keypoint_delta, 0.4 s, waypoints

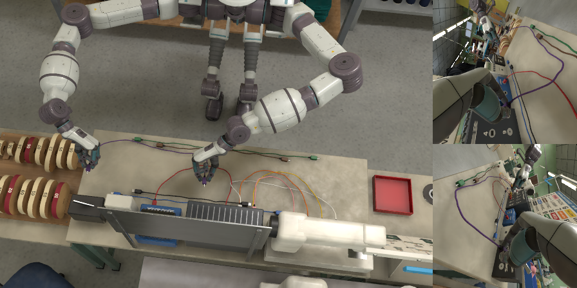R -487 1644 671, -6 81 -58, 96 -10 -24, 2, tips 19 42 153, 25 72 154, 9 56 79. L -26 1637 617, -3 82 -58, 100 8 6, 1, tips 20 -43 153, 24 -73 155, 9 -56 79. Base. Camera 1757, 1 91 42, 100 -1 0

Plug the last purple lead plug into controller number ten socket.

R492509445516500496508501501t503511497i501490497m500500499 L488508446472500500481500506t502485496i502515495m500500500 B500500500
